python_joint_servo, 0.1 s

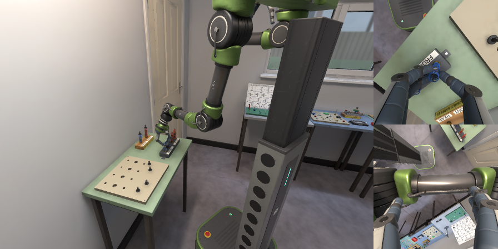R joints 3 81 130 2 110 -1, 250 -232 1642, 0 0 -100, 100 0 0, 126, tips 0 -75 146, 12 74 147, -12 74 147. L joints -1 5 82 -34 -81 -99, 498 258 917, -4 -9 -100, 24 97 -10, 11, tips 0 14 145, 12 -13 147, -12 -15 146. Torso joints 833. Base. Camera -365 775 1537, 70 -57 -43, -63 -78 2
right.servo_j([0.046, 1.408, 2.263, 0.032, 1.915, -0.025])
right.gripper.move(0.126)
right.move_thumb(0.000, -0.075, 0.146)
right.move_index(0.012, 0.074, 0.147)
right.move_middle(-0.012, 0.074, 0.147)
left.servo_j([-0.026, 0.082, 1.433, -0.596, -1.416, -1.730])
left.gripper.move(0.011)
left.move_thumb(0.000, 0.014, 0.145)
left.move_index(0.012, -0.013, 0.147)
left.move_middle(-0.012, -0.015, 0.146)
torso.move(0.833)
base.move(0.000, 0.000, 0.000)

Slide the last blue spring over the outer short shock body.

left.servo_j([-0.026, 0.082, 1.433, -0.596, -1.415, -1.729])
left.gripper.move(0.000)
left.move_thumb(0.000, 0.008, 0.143)
left.move_index(0.012, -0.010, 0.145)
left.move_middle(-0.012, -0.012, 0.145)
